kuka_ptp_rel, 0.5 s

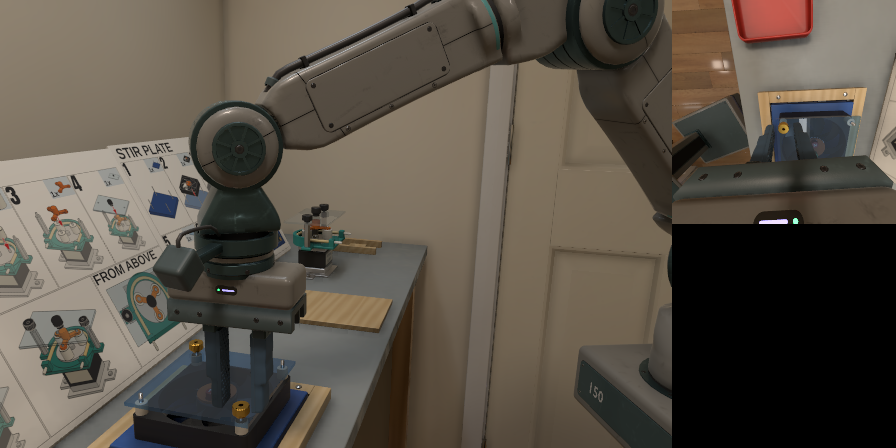R joints -16 39 -5 77 4 64 119, 646 132 81, 0 0 -100, 95 -31 0, 27. Torso joints 404. Base. Camera 609 585 341, -10 -97 -22, -100 10 2

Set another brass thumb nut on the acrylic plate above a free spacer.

PTP_REL {A1 7.57, A2 -4.78, A3 1.31, A4 3.72, A5 -1.11, A6 1.37, A7 -17.02}
